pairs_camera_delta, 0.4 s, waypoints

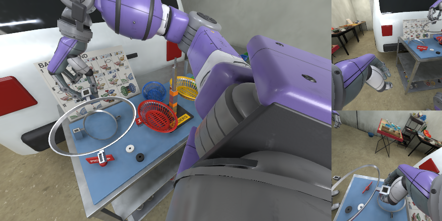R -227 -50 356, 24 75 62, -92 37 -10, 21, tips 14 26 124, 24 62 126, 6 63 125, -10 43 56. L -318 456 -2, 33 37 87, 75 45 -48, 15, tips 15 -32 125, 24 -61 125, 7 -62 125, -10 -40 66. Base. Head -69 44. Camera 1276, 0 -72 -69

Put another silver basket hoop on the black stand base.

R: position x=+27 y=-27 z=-3 rotation rx=-2.3 ry=+19.3 rz=+16.3 grip=-15 thumb thumb_x=+3 thumb_y=+24 thumb_z=-8 index index_x=-3 index_y=-15 index_z=-5 middle middle_x=+0 middle_y=-10 middle_z=-4 ring ring_x=+0 ring_y=+0 ring_z=+0 | L: position x=+0 y=+0 z=+0 grip=-1 thumb thumb_x=+0 thumb_y=+0 thumb_z=+0 index index_x=+0 index_y=+0 index_z=+0 middle middle_x=+0 middle_y=+1 middle_z=+0 ring ring_x=+0 ring_y=+0 ring_z=+0 | base forward=+0 left=+0 turn_left=+0.0
